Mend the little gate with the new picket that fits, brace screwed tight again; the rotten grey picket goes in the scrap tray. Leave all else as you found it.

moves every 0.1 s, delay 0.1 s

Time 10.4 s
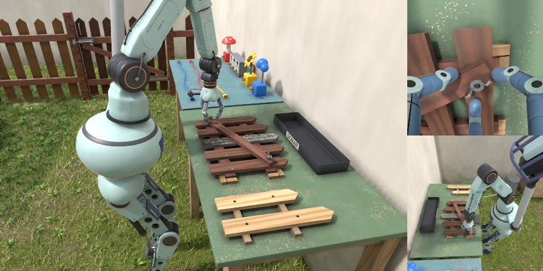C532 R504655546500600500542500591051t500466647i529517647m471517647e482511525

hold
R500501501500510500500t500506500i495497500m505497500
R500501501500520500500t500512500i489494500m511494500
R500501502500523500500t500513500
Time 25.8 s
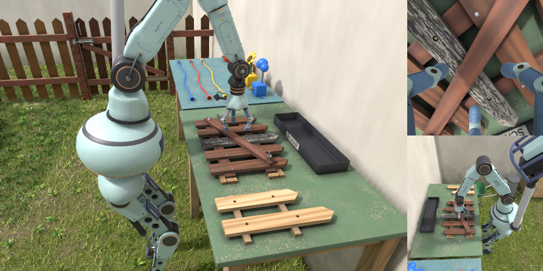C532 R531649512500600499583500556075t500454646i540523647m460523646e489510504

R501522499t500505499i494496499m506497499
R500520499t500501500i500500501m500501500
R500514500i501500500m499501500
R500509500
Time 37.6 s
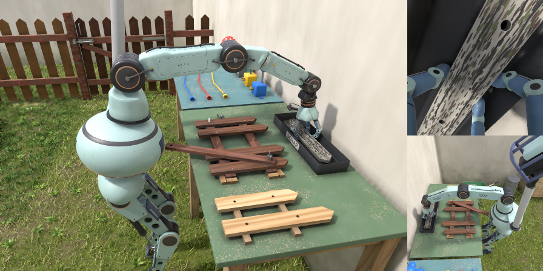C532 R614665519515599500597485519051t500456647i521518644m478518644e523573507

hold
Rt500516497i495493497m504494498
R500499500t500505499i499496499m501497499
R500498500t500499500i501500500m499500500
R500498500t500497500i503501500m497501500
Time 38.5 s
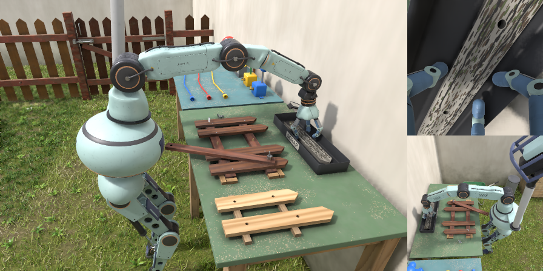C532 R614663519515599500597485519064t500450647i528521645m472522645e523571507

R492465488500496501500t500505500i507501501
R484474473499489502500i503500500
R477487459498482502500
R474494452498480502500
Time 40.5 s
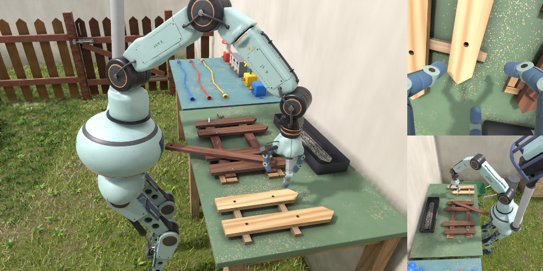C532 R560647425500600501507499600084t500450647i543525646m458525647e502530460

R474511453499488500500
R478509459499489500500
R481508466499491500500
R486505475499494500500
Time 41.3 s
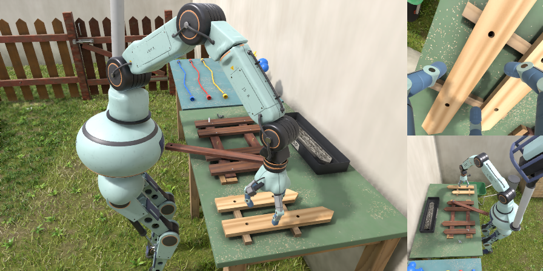C532 R543654397500600500482500598084t500450647i543525646m458525647e496535444

hold
R500501500t500496500i503501500m496501500
R499510500
R498518501
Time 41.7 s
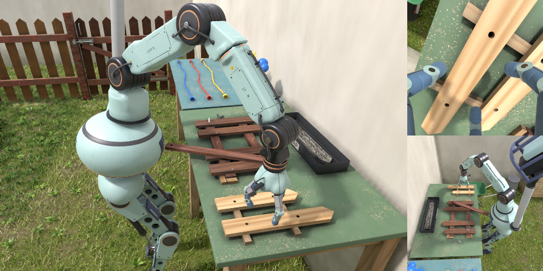C532 R543654397500600500481500598085t500449647i543526646m457526647e496535444

R498521502
R498520501
R499515501
R500509500
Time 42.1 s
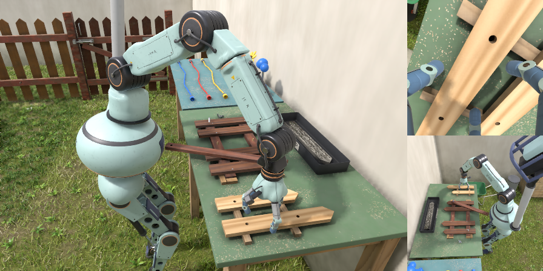C532 R543662398500600500481500598090t500446647i546526646m454526647e498540443

R500504500
hold
hold
R500501500t500506500i494497500m505497500
R500502500t500512500i489494500m510494500
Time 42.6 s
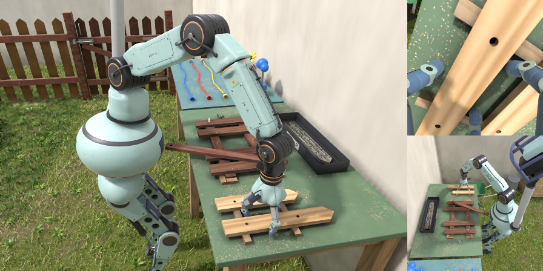C532 R542665398500600500481500598090t500446647i546526646m454526647e499541442

R500502500m510494500
Rt500512500i490494500m510494500
Rt500498500i490494500m511494500
Rt500501499i493495500m501500499
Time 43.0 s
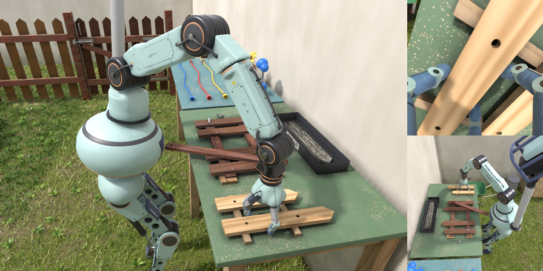C532 R543665398500600500481500598069t500456647i536522646m463521647e499542442

Rt500509498i495495498m506495498
Rt500519496i491493497m510492496
Rt500523495i486489494m517488494
Rt500521495i487487495m515487495
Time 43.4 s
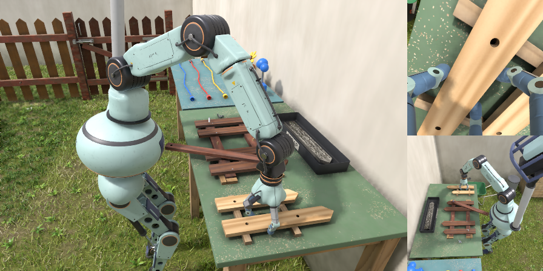C532 R543666398500600500481500598062t500457647i530520646m469520646e499542442

R500498500t500522494i487485494m513485494
R499489500499501497500t500521495i491485496m508484496
R499479502498501494500i493485496m507484496
R498475515498500494500i494484496m506483496
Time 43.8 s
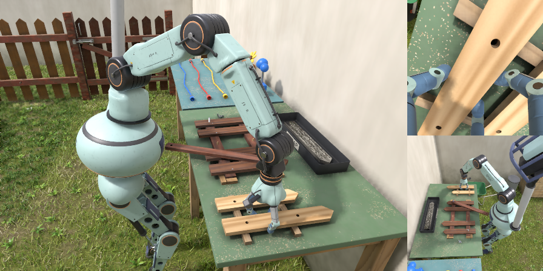C532 R542664398502600500482501598054t500457647i525520645m475519645e498540443

R497477531498499495500
R496483545
R495487553i496484496m505484496
R495489556
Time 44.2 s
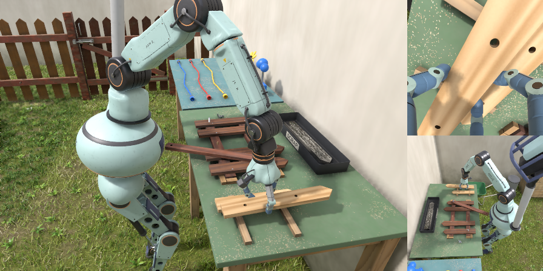C532 R541654410509600497482505598055t500456647i525519645m475518645e494527452

R495489557501500500500i497484496m504483496
R495490556
R494490556i498484497m503483496
R493492556
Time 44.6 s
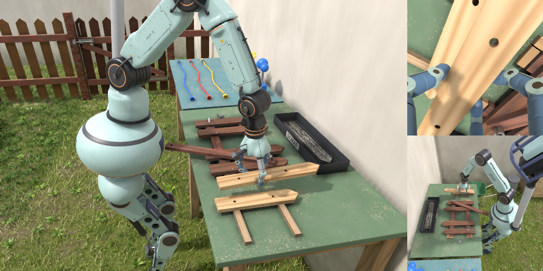C532 R539650435509599497482505598055t500455647i525518645m474517645e492517466

R492495556
R491498557
R489500557
R489501556
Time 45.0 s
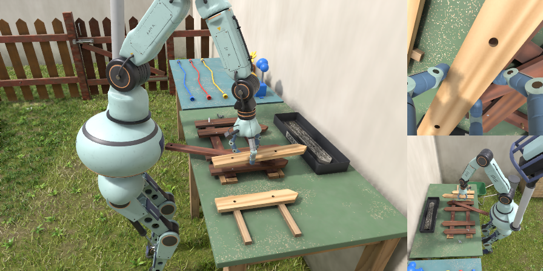C532 R536648460509599496482505598055t500455647i525517645m474517645e489510479

R489503555
R489506555
R489509556
R490509553
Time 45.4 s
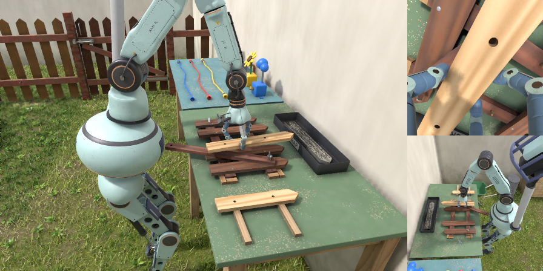C532 R531649484510599496481505598055t500455647i525517645m474517645e488508491

R491509546
R493510535m502484497
R496512525
R497516515
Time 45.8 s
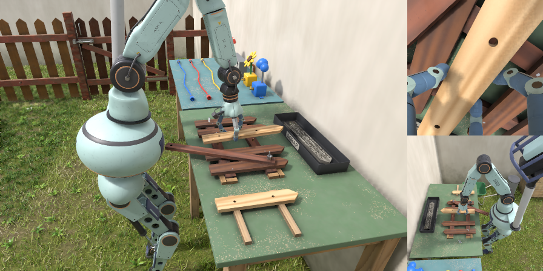C532 R527653504509599496481505598055t500455647i525517645m474517645e489510502

R498516507
R500510502
hold
hold
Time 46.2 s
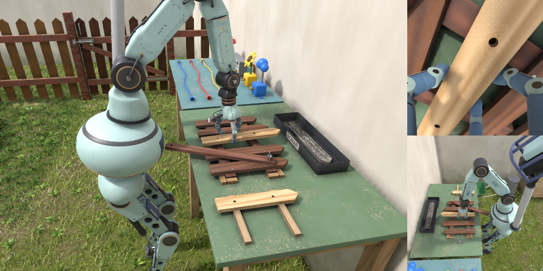C532 R527659508509600497481505598055t500455647i525517645m474517645e494514505

hold
hold
hold
R500501501500500502500
R500502502500500505500
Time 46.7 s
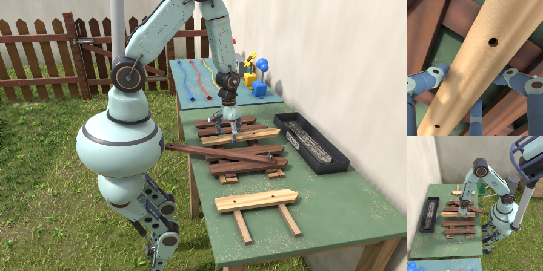C532 R527659508509600497481505598055t500455647i525517645m474517645e494514505

R500504502
R500504501
R499505500
R499505500
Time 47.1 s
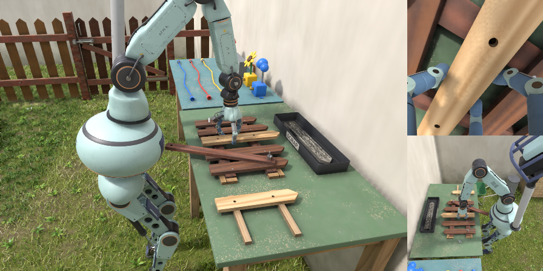C532 R527661509505600497481504598055t500455647i525517645m474517645e496516505

R500505500
R501504500500500500500
R500504500
R500504500
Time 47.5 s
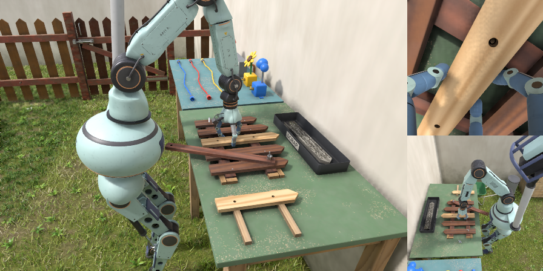C532 R526663509505600497481504598055t500455647i525517645m474517645e497518506

R500503500
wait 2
Rt500512498i498495499m503495499
R500499500t500501500i500500501m501500500
Rt500498500i502501500m498501500
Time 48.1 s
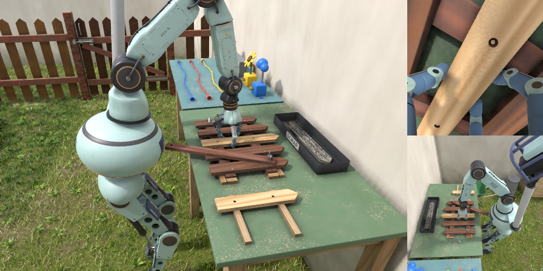C532 R526664509505600497481504598055t500455647i525517645m474517645e498519506

R500496500t500496500i504501500m496501500
R500487500t500490499i515507500m484507500
R498477498500501500500t500489499i520509501m480509500
R492473489501505501500t500494499i515506501m486507500
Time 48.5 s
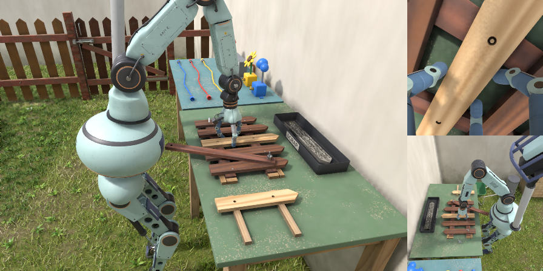C532 R526662509505600497481504598065t500450647i530520645m470519646e496517506

R486474477501510501500t500503500i507502501m494503500
R478482464501516502500t500506500
R473490456501520502500
R473494457501519502500
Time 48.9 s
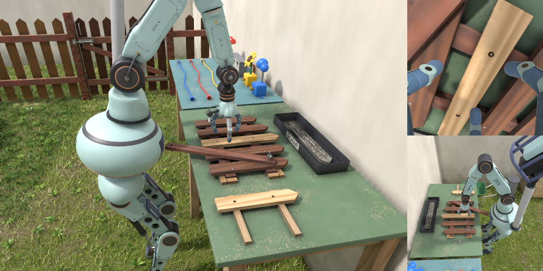C532 R520651500503600498496502600087t500447647i544526646m456526646e487508499

R477495463501517502500
R483497472501513501500
R488498481500508501500
R494499490500504501500
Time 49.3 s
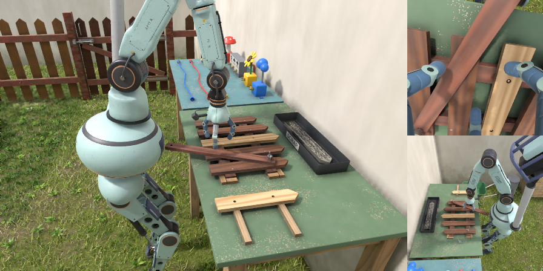C532 R510649484501600500521500598086t500448646i544525647m456526646e482504490

hold
hold
hold
R500510500t500505500i496497500m504497500
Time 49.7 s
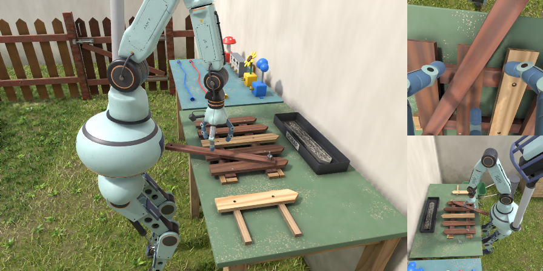C532 R508649481500600500525500597086t500448646i544525647m456526646e481504489

R499519500
R499522500t500505500i496497500m504497500
R499520499500499500500t500505500i496498500m504497500
R500514500t500505500i496498500m504497500
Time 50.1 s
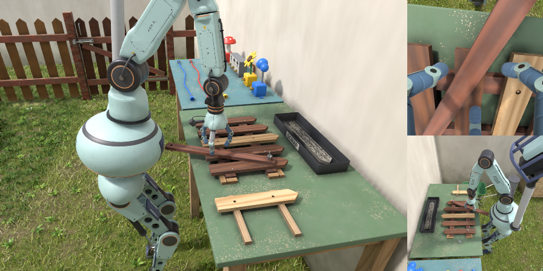C532 R508655481500600500525500597077t500453646i540523647m460524646e487508488

R500508500i495498499m504497500
R500504500i498499500m502499500
Rt500505499i494497499m506497499
Rt500501500i500500501m500500501
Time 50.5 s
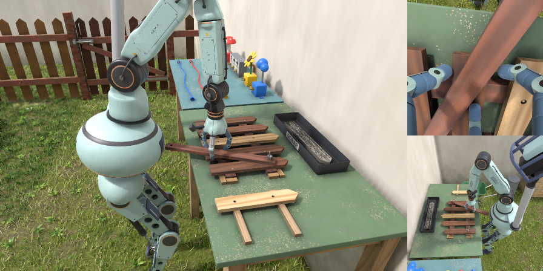C532 R508660481500600500524500597068t500458646i536521646m463521646e492512487

Rt500499500i501500500
Rt500505501i496497501m504498501
R500501500t500511500i490494500m511494500
R500502500t500512500
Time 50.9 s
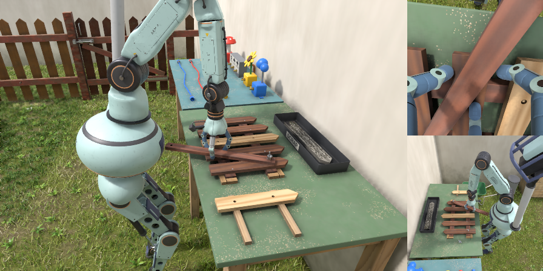C532 R508660481500600500524500597061t500462647i534519647m466519647e492512487

Rt500512500i489494500m511494500
Rt500502499i497498499m502499499
Rt500507497i492494496m507495497
Rt500511495i488489493m512490494
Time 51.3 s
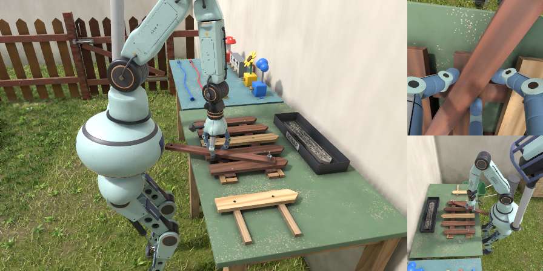C532 R508660481500600500524500597046t500468647i525517647m473517647e492512487

Rt500513495i487489493m514490494
Rt500515496i488488495m511490495
Rt500514496i492489496m507490496
Ri495488497m504489497
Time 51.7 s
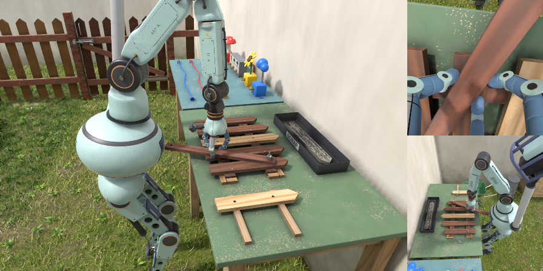C532 R508660481500600500524500597037t500469646i519515644m481515644e492512487

hold
hold
Ri496487496m503488497
hold
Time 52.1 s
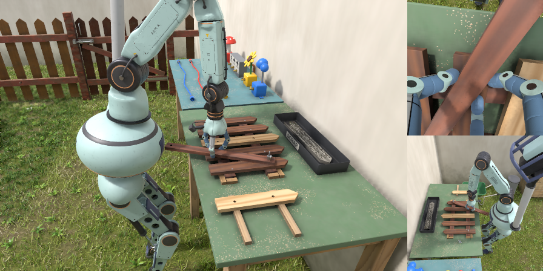C532 R508660481500600499524500597038t500469646i519515645m480515644e492512487

R501500501i497486496m502488497
R502496501501500502500
R502493502502501504500
R503492504501503504500i498487497m501489498
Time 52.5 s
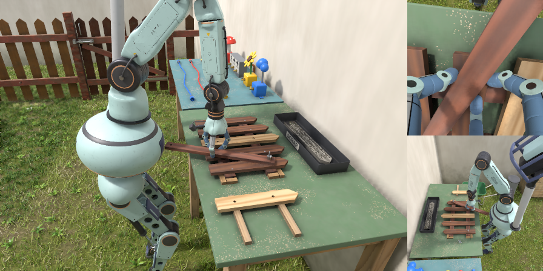C532 R508659481498600500524500597038t500467647i519514644m480513644e492512487

R504493508501505503500
R505494513501507502500i490493496m509493496
R507495518501510502500
R510496523501513502500
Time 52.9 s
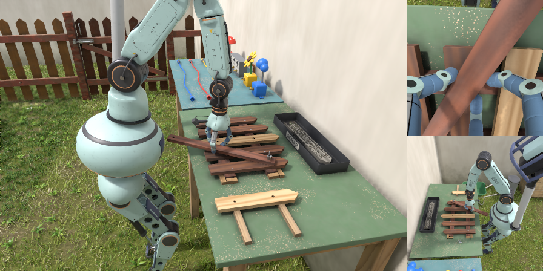C532 R510656486494600502533500594037t500467647i518514644m481513644e490510489

R513496525501515502500i494491496m506492496
R515497526501516501500
R517498526501517501500i497489497m504491497
R519498525501517500500
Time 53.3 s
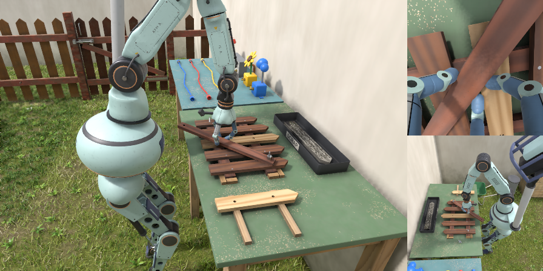C532 R516655497492600504554501584034t500467647i515514644m484514643e491511495

R520499524501517500500
R520499522501517500500
R519499519501515500500
R517499515501512499500i497488496m503490497
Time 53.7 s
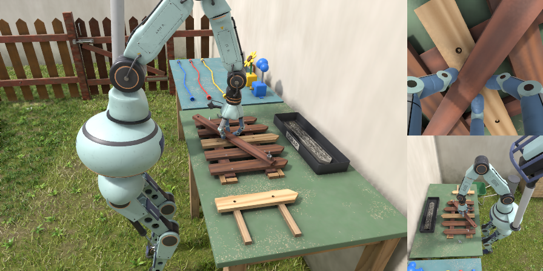C532 R525655507493600506573501568034t500467647i515514644m483514644e493513500

R514499512501510499500
R510499508501507500500
R506499505501505500500
Ri498488497
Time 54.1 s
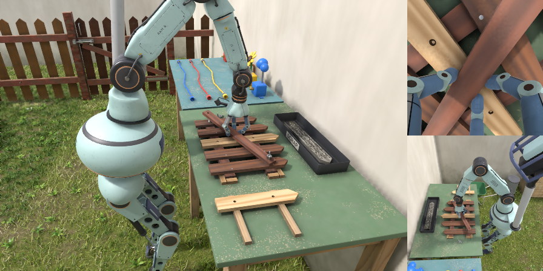C532 R531655511494600507582501558034t500467647i516514644m483513644e495515502

hold
hold
R499500500500500499500i499488497m502490498
R499502501499500499500
R499504501498500498500
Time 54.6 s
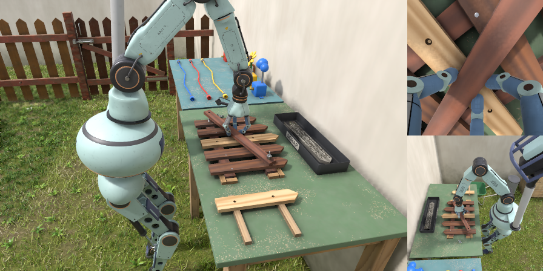C532 R531655511495600508582500557034t500467647i516513644m483513644e495515502

R499504501498499498500
R498504500
R498504500498500499500
R499505500i500488497m501490498
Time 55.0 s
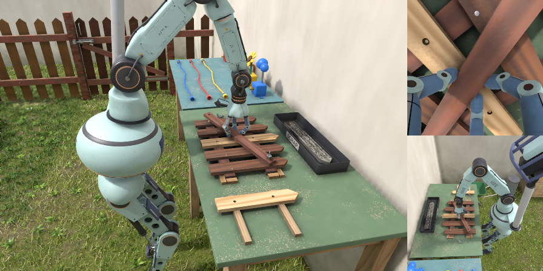C532 R531657512497600505582500557034t500467647i516513644m483513644e496516503

R499505501498500499500
R499505501498500498500
R498504500498500498500
R498504500
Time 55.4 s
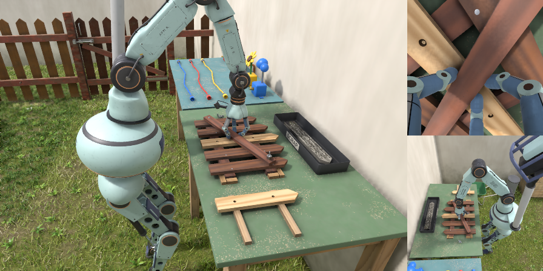C532 R531659512499600502582500557034t500466647i516513644m483513644e497517505

Ri501488497m499490498
hold
R499500500
hold
hold
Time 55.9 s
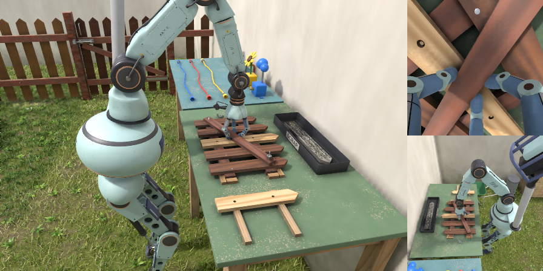C532 R531660512500600501582500557034t500466647i516513644m483513644e497517505

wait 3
R498499499t500511497i500494499m501496499
Rt500502500i500499500m500499500
R499498500t500498500i502501500m498501500
R499495500t500496500i504501500m496501500
R499487499t500493499i511505501m489504501
R498479503500499500500t500494499i515506502m486505502
R496482519500495500500t500499499i512504502
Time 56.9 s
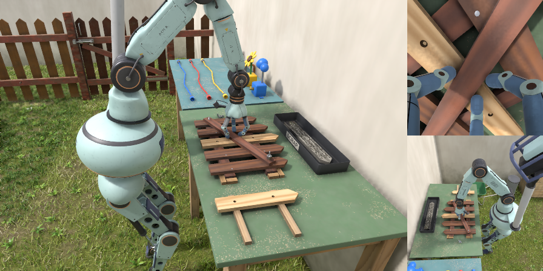C532 R531657512500600501582500557043t500462647i520515644m479515644e495515505

R493490538500491500500t500503500
R491498552499488500500m497501501
R490503558500487500500
R489504559500487500500
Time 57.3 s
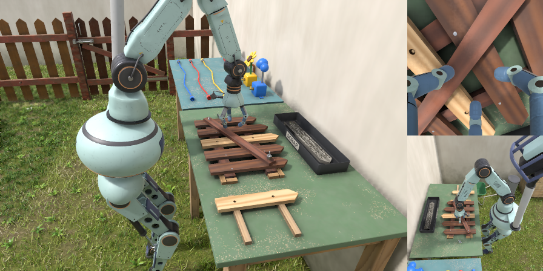C532 R528652526500600500575500566059t500461647i532519646m468519646e490512512

R489504560500486500500i501500500
R488504559501486500500
R489504558501487500500
R490505550501489500500
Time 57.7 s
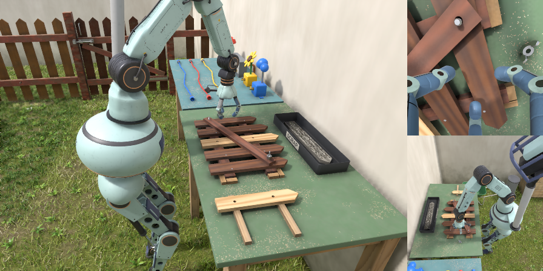C532 R524654553500600499559500580059t500462647i532519646m467519646e488516526

R492507542501492500500
R495508530501496500500
R497509519
R498506509
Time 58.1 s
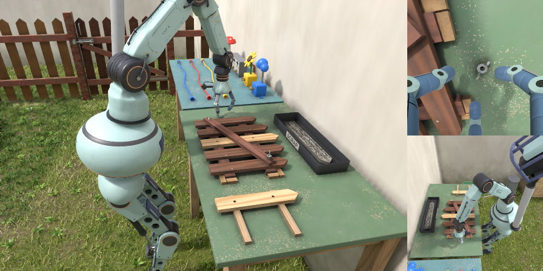C532 R520656571500600499549500587059t500462647i532519646m467519646e487521536

hold
hold
hold
R500508499500501500500t500506500i496497500m505497500
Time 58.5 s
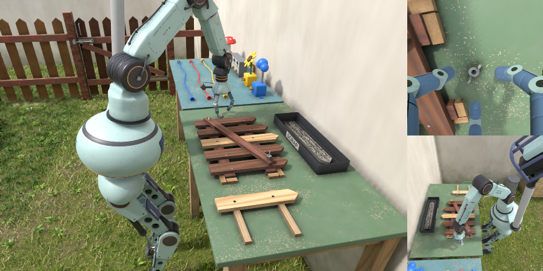C532 R520658574500600500549500587059t500462647i532519646m467519646e487523538

R500517498500502501500t500502500i498499500m502499500
R500520498500502501500t500506499i493496499m507496499
R500517499500502500500t500505500i496498500m504497500
R500513499
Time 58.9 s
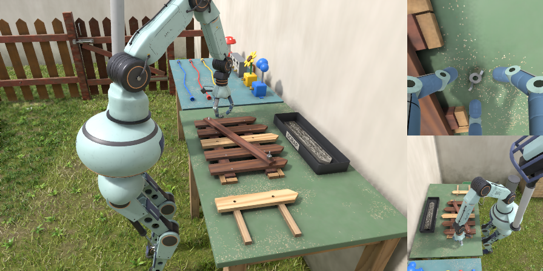C532 R520664573499600500551500586052t500466647i530517646m471517646e489527540

R500508499t500504501i497499501m503498501
R500504500t500501500i500500501m501500500
Rt500505498i494497498m506497498
Rt500501500i498499500m501499500
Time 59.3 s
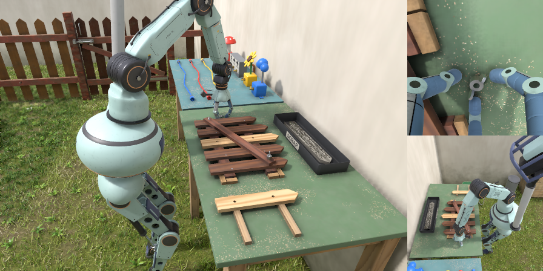C532 R519668573500600500552500585042t500471647i526515647m475515647e491529541

Rt500504499i496497499m504497499
Rt500503501i498499501m502499501
R500501500t500511501i491495501m509495501
R500502500t500511501i491495501m509495501
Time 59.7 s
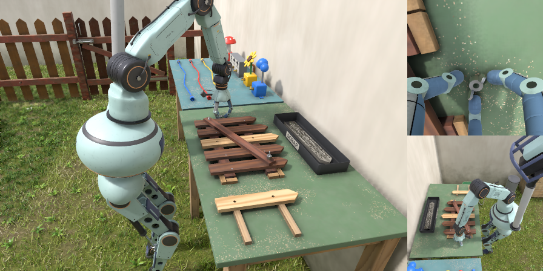C532 R519668573500600500552500585034t500475646i522513646m478512646e491529541

Rt500511500i490494500m510494500
Ri495497499m505497499
Rt500503499i498498499
Rt500507496i494495496m506496496
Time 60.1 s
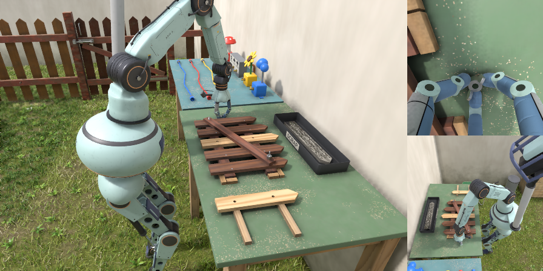C532 R519668573500600500552500585016t500484648i514509647m486509647e491530541

Rt500510494i489492493m511493493
Rt500512493i487491492m513491492
R500498500t500512494
R500488500500496500500i488491493m511492494
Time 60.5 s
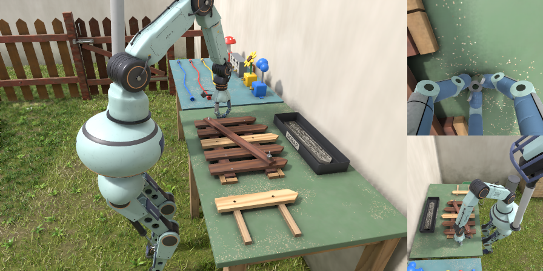C532 R519668573500600500552500585014t500485646i513509646m488508646e491530541

R500476499500491500500
R497465494500487500500
R492461487500483500500t500508497i492493496m506494497
R484471472500479500500t500509496i492492495m507493496
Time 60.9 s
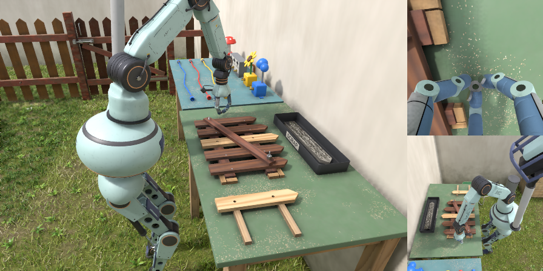C532 R519659572500600500541500591013t500486646i513509646m488508646e487523537

R477485459500478500500t500510495i491491494m508493495
R475493456499481500500t500512494i489490493m510492493
R478496461499484500500m511492493
R484498471499488500500m510492494
